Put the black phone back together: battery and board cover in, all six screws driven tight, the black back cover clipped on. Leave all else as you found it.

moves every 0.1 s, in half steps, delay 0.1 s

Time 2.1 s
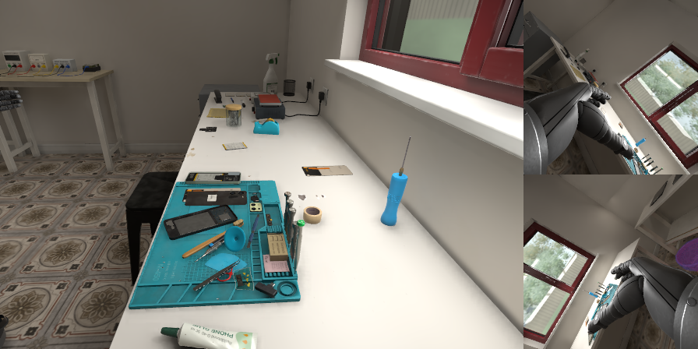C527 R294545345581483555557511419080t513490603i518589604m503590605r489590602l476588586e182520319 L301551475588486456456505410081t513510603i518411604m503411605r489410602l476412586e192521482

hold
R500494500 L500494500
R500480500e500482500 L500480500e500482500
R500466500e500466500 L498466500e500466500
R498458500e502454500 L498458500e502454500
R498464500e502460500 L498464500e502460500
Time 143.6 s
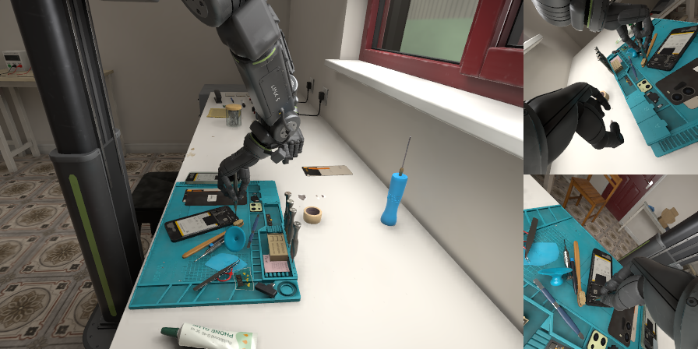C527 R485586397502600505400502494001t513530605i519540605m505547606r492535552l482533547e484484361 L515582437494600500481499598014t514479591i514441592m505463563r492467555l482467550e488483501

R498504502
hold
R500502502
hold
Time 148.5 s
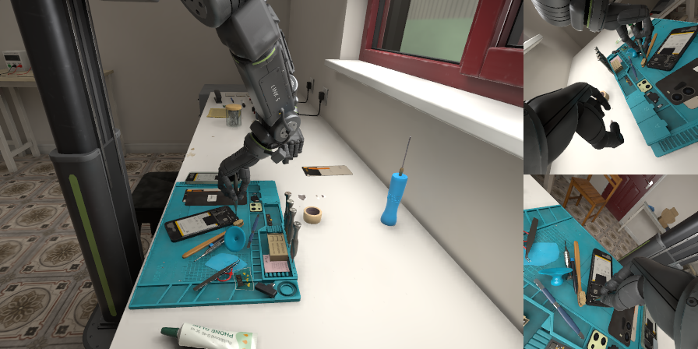C527 R486586396502600505400502494001t513530605i519540605m505547606r492535552l482533547e484484360 L515582437494600500481499598014t514479591i514441592m505463563r492467555l482467550e488483501

hold
hold
hold
hold
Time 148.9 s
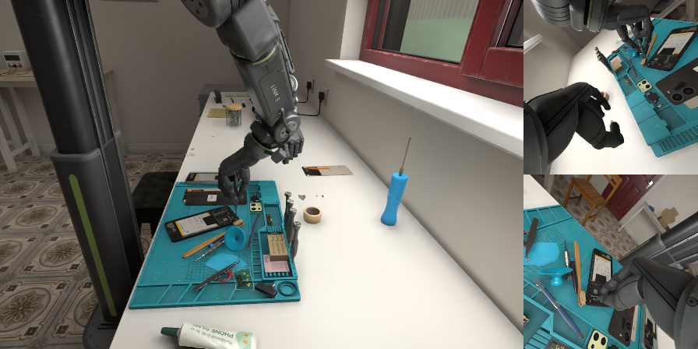C527 R486586397502600505400502494001t513530605i519540605m505547606r492535552l482533547e484484360 L515582437494600500481499598014t514479591i514441592m505463563r492467555l482467550e488483501

hold
R495500503
R495502503
hold
R498502502
R500502500
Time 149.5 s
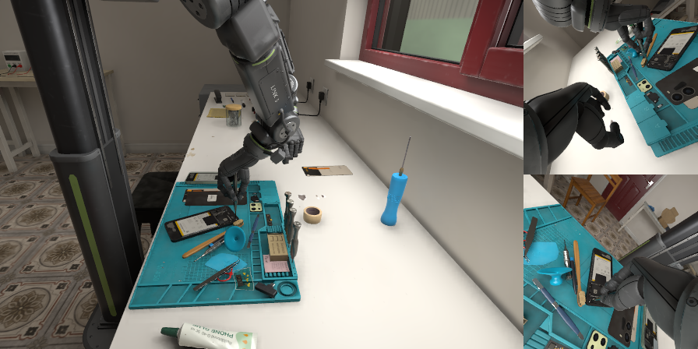C527 R485587397502600505400502494001t513530605i519540605m505547606r492535552l482533547e484485361 L515582437494600500481499598014t514479591i514441592m505463563r492467555l482467550e488483501

R498504500
hold
R498502502
hold
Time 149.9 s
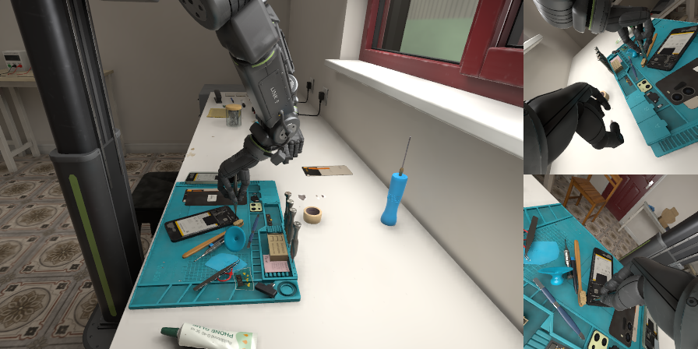C527 R485587397502600505400502494001t513530605i519540605m505547606r492535552l482533547e483485361 L515582437494600500481499598014t514479591i514441592m505463563r492467555l482467550e488483501

hold
hold
hold
hold
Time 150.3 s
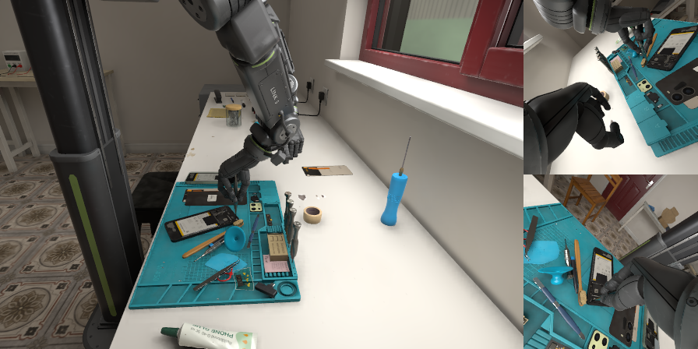C527 R485587397502600505400502494001t513530605i519540605m505547606r492535552l482533547e483485361 L515582437494600500481499598014t514479591i514441592m505463563r492467555l482467550e488483501

hold
hold
hold
hold
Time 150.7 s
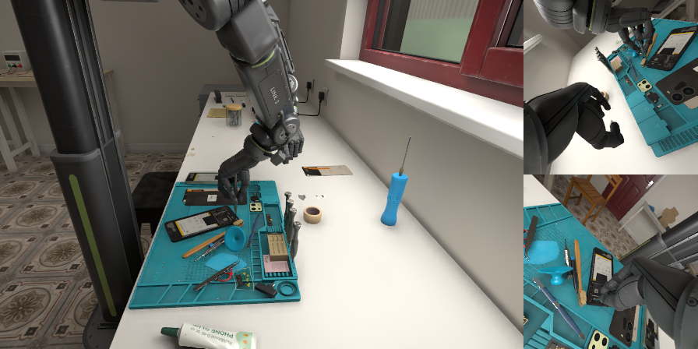C527 R485587397502600505400502494001t513530605i519540605m505547606r492535552l482533547e483485361 L515582437494600500481499598014t514479591i514441592m505463563r492467555l482467550e488483501

hold
R498494502
R498492500
R498490500
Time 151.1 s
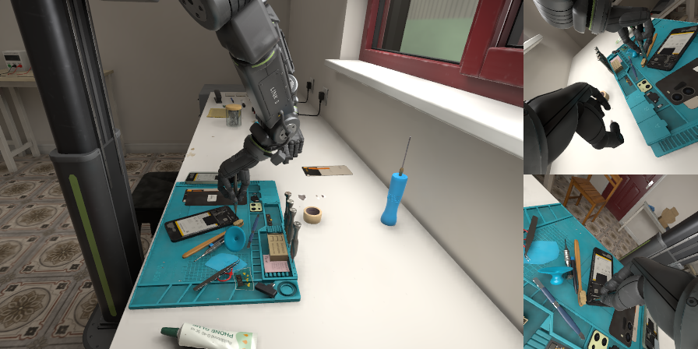C527 R485587397502600505400502494001t513530605i519540605m505547606r492535552l482533547e483485361 L515582437494600500481499598014t514479591i514441592m505463563r492467555l482467550e488483501

R498490500
hold
hold
hold
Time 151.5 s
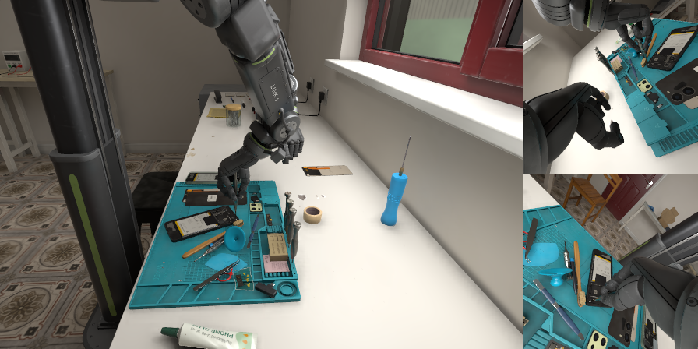C527 R485586396502600505400502494001t513530605i519540605m505547606r492535552l482533547e483484360 L515582437494600500481499598014t514479591i514441592m505463563r492467555l482467550e488483501

hold
hold
hold
hold
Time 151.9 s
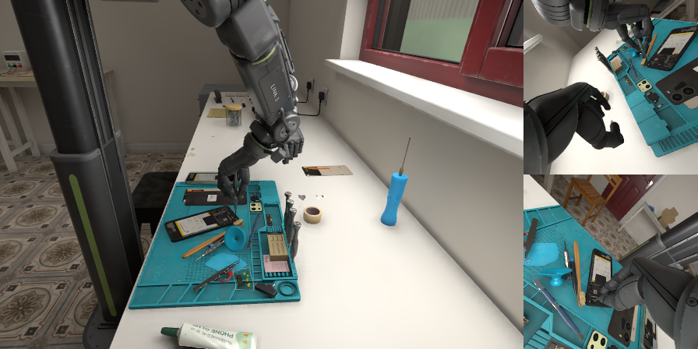C527 R485586396502600505400502494001t513530605i519540605m505547606r492535552l482533547e483484360 L515582437494600500481499598014t514479591i514441592m505463563r492467555l482467550e488483501

hold
hold
hold
R500500502
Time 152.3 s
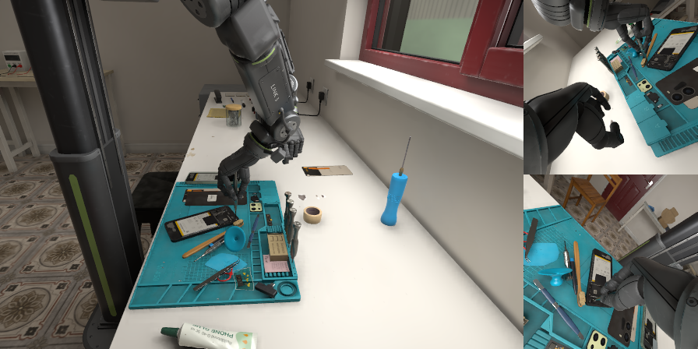C527 R485586396502600505400502494001t513530605i519540605m505547606r492535552l482533547e483484360 L515582437494600500481499598014t514479591i514441592m505463563r492467555l482467550e488483501

R500502502
R500504502
hold
hold
hold
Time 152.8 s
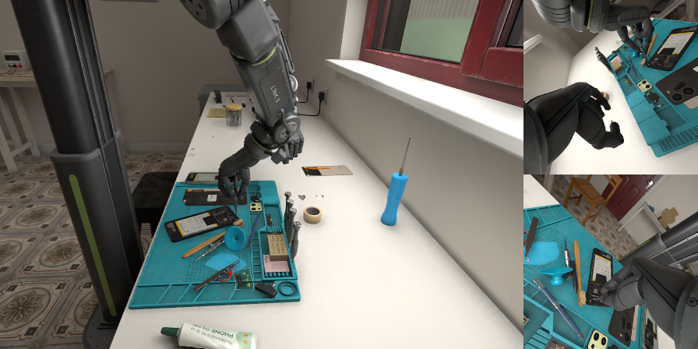C527 R486587397502600505400502494001t513530605i519540605m505547606r492535552l482533547e483485361 L515582437494600500481499598014t514479591i514441592m505463563r492467555l482467550e488483501

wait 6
R498500500
hold
R496502499
R498502502
R498502502
